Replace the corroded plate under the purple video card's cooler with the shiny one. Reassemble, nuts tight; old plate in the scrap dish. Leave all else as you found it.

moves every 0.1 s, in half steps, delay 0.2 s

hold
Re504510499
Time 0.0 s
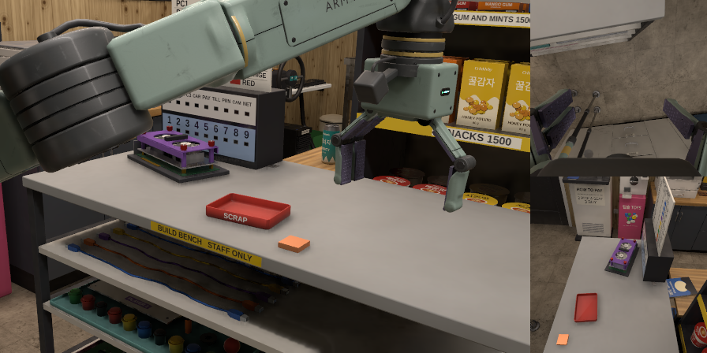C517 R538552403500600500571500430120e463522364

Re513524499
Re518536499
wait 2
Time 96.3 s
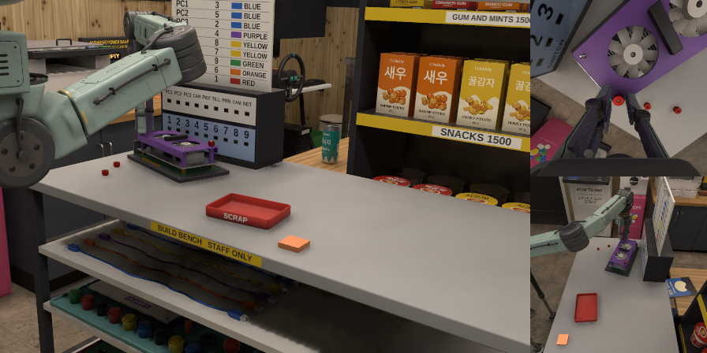C517 R426579612500600500480500402022e459526529

R500500500501572501500
R500498500500530500500
hold
hold
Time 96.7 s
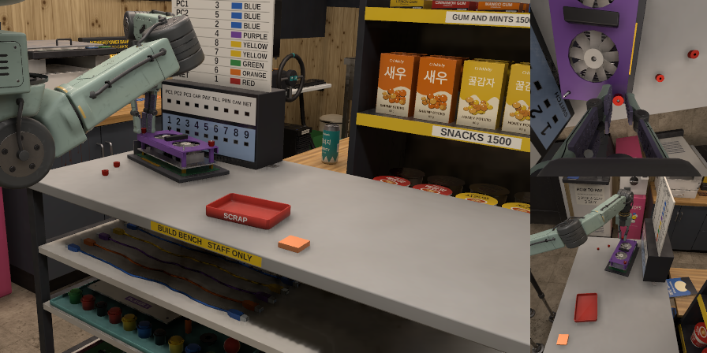C517 R426579612500600500424500435014e458523528

hold
hold
hold
R500500500500450500500
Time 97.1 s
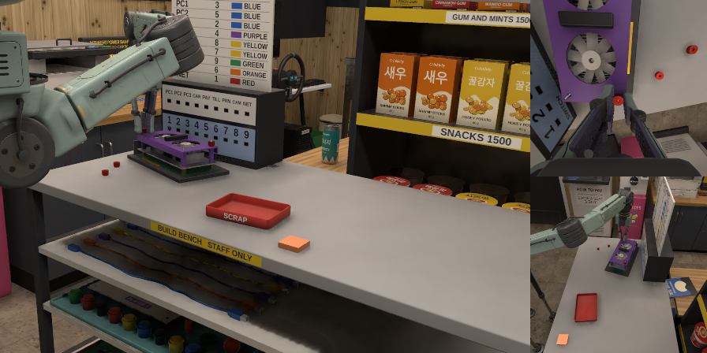C517 R426579612500600500423500436013e458523528

R500500500500400500500e507516502
R500500500500380500500
R500500500500380500500e507518502
R500500500500378500500
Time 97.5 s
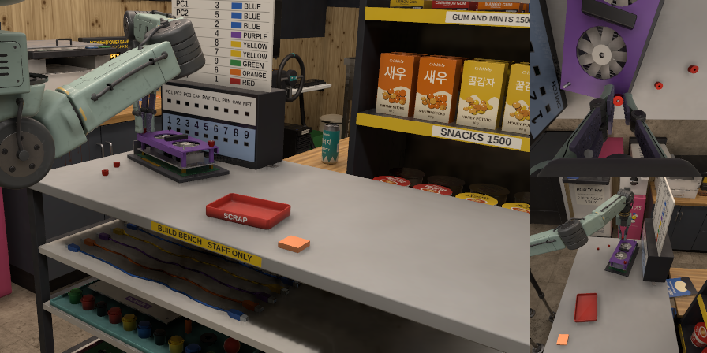C517 R426579612501600500471500404013e459526529

R500500500500380500500e506518503
R501500501500376500500
R501500501500380500500e504516504
R501500501500380500500
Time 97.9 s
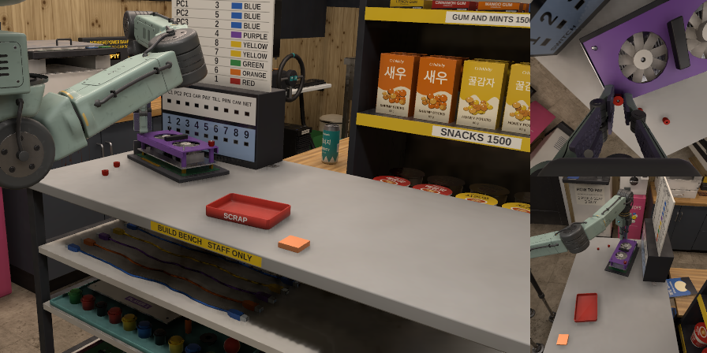C517 R426579612501600500548500412013e461530529

R500500500500376500500e501514507
R500500500500376500500
R499500501500376500500e500512506
R499500501500376500500
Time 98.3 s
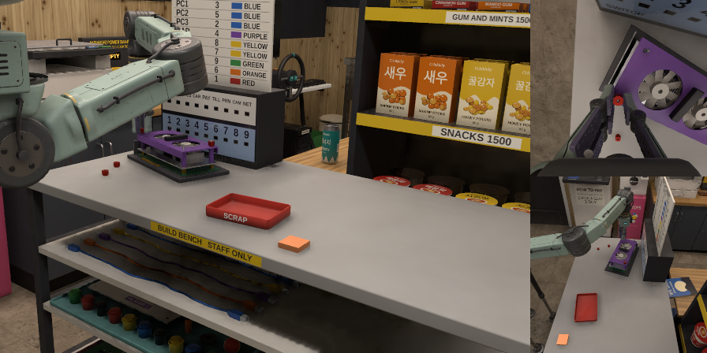C517 R426579612500600500600500493013e461534530

R499500501500378500500e500510503
R499500501500378500500
R500500500500380500500e501510501
R499500501500380500500
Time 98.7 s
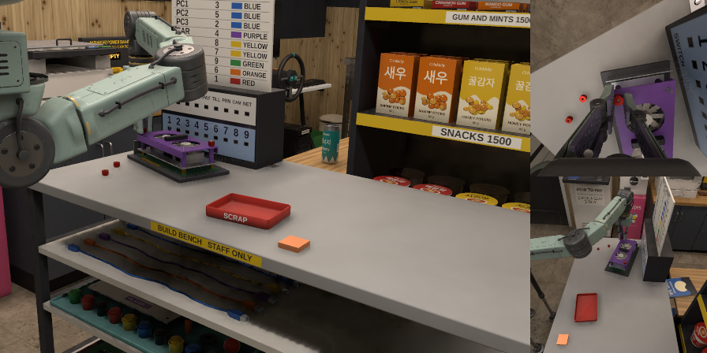C517 R426579612500600500567500574013e461536531

R499500501500376500500e498508504
R499500501500376500500
R500498500500378500500e498506504
R500498500500380500500
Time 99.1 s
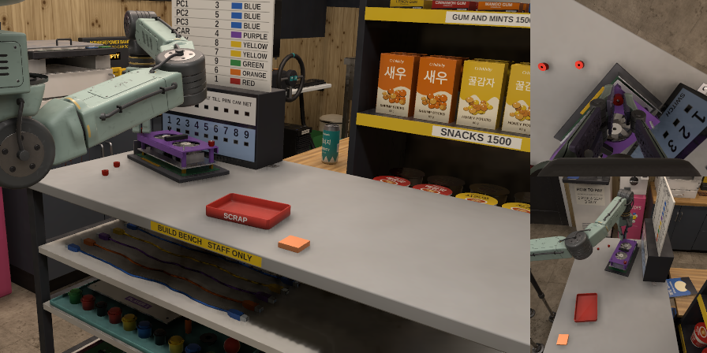C517 R426579612500600500484500599013e461539532

R499498499500378500500e501506499
R499500499500378500500
R500498500500378500500e500504500
R500498500500378500500
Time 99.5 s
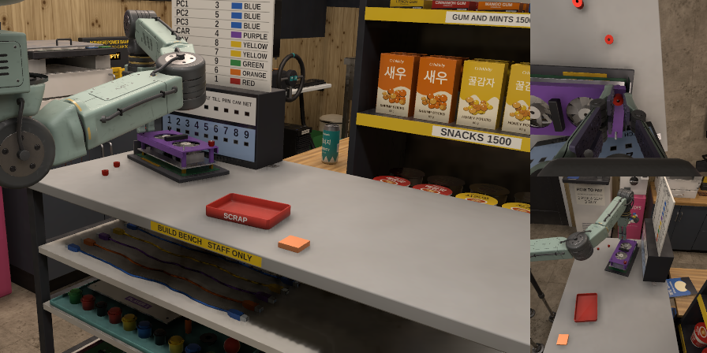C517 R426579612500600500413500549013e461540532

R500498500500386500500
R500500500500426500500e501502499
hold
hold
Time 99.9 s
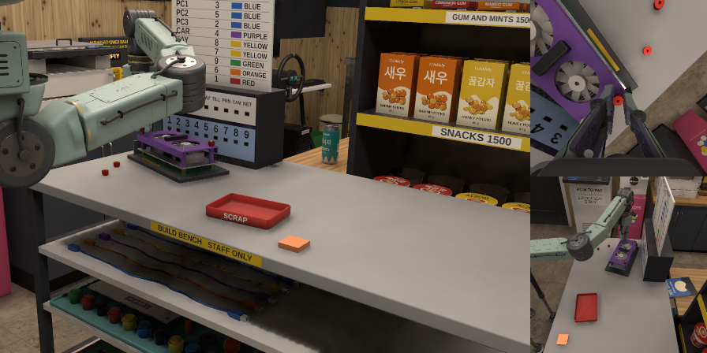C517 R426578612500600500402500480013e461541533

R500500500500500500500
hold
R500496500
R500486500
R500474500500508500500
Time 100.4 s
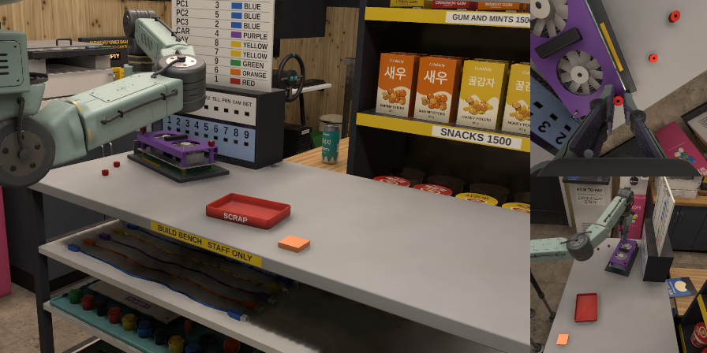C517 R426578612500600500403500474013e461541533

R500470500500546500500e493460493
R495474494500586500500e496448484
R473484468500604500500e509456475
R448494442500604500500e519470471
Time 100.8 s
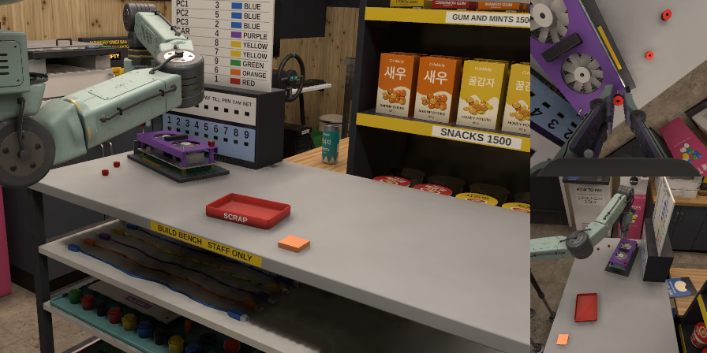C517 R425573612500600500400500507013e460534532

R433498426500604500500e522470465
R429500421499606501500e515468469
R435510427499606501500e509470475
R444520437499606501500e506478480
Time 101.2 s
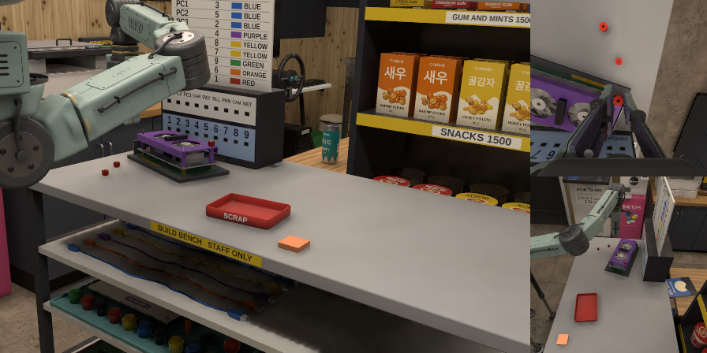C517 R413572598501600501434500575013e464526525

R459542453499608501500e511510495
R473564471500606503500e513524502
R485588487500608503500e513532505
R496594496499600501500
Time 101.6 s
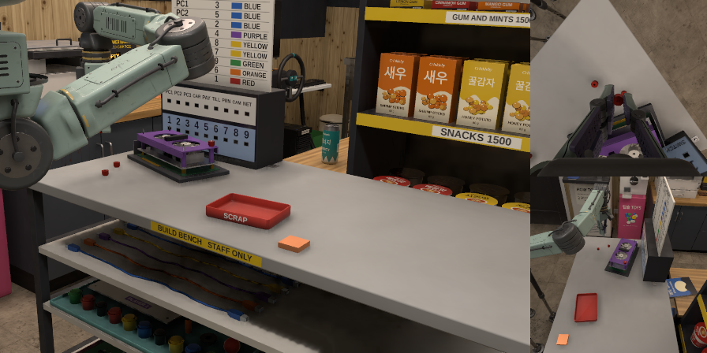C517 R404578588501600500497500600013e466526523

R499576499499568501500
R500546500500530500500
R500518500
R500508500501500501515
